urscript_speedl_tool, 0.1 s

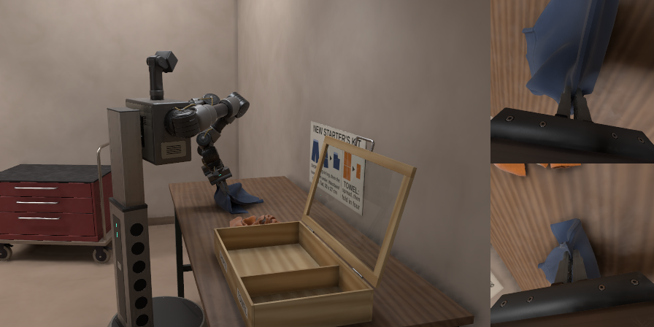R -94 616 2119, 36 93 9, -90 37 -22, 5. L -140 615 2303, 36 93 9, -90 37 -22, 7. Base. Camera 717, 0 22 98, 100 1 0

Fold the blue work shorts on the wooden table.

speedl(in_tool([0.000, 0.000, 0.000, 0.00, 0.00, 0.00]), a=5) # right
rq_move(239) # right
speedl(in_tool([0.017, 0.099, 0.049, 0.00, 0.00, 0.00]), a=5) # left
rq_move(245) # left
set_base([0.000, 0.000, 0.00])
